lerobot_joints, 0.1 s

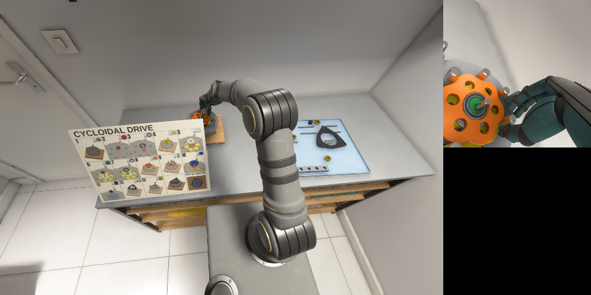R joints -10 37 3 88 21 17 -37, 605 158 106, 7 -4 -100, 87 49 4, 19, tips 13 23 105, 20 54 105, 6 56 106. Torso joints 531. Base. Head -6 57. Camera 10 152 690, 55 -6 -83, -10 -99 0
{"j1.pos": -10.3, "j2.pos": 37.1, "j3.pos": 3.1, "j4.pos": 88.0, "j5.pos": 21.5, "j6.pos": 17.4, "j7.pos": -37.0, "grip.pos": 24, "thumb_x.pos": 13.1, "thumb_y.pos": 23.0, "thumb_z.pos": 104.9, "index_x.pos": 20.4, "index_y.pos": 54.4, "index_z.pos": 105.4, "middle_x.pos": 6.1, "middle_y.pos": 55.5, "middle_z.pos": 105.6, "t1.pos": 530.8, "forward.pos": 0.0, "left.pos": 0.0, "turn_left.pos": 0.0, "pan.pos": -5.9, "tilt.pos": 56.6}

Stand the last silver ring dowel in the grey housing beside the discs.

{"j1.pos": -10.5, "j2.pos": 37.0, "j3.pos": 3.0, "j4.pos": 87.9, "j5.pos": 21.4, "j6.pos": 17.5, "j7.pos": -36.9, "grip.pos": 25, "thumb_x.pos": 13.2, "thumb_y.pos": 23.0, "thumb_z.pos": 104.9, "index_x.pos": 20.4, "index_y.pos": 55.8, "index_z.pos": 105.4, "middle_x.pos": 5.2, "middle_y.pos": 55.6, "middle_z.pos": 105.2, "t1.pos": 530.8, "forward.pos": 0.1, "left.pos": 0.2, "turn_left.pos": 0.0, "pan.pos": -5.9, "tilt.pos": 56.6}
